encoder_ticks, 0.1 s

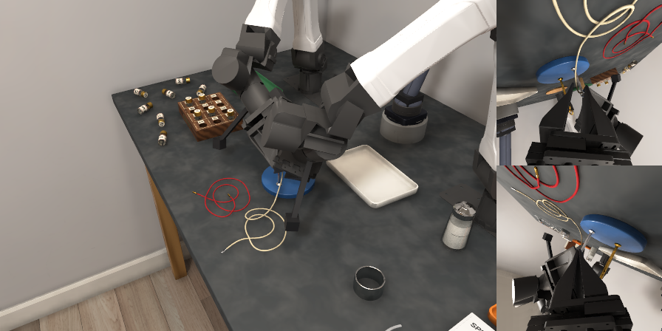R joints 33 12 125 2 38 -86, 356 18 61, -9 88 -47, -69 -39 -61, 2. L joints 25 9 120 31 41 -101, 354 52 55, -12 -78 -62, 74 -49 47, 20. Camera 669 605 556, -32 -73 -60, -90 44 -6
2423,2182,3473,2076,2486,1069,2,2334,2150,3415,2401,2515,897,20

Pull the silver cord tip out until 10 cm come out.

2423,2182,3473,2076,2486,1069,0,2334,2150,3415,2401,2515,897,20
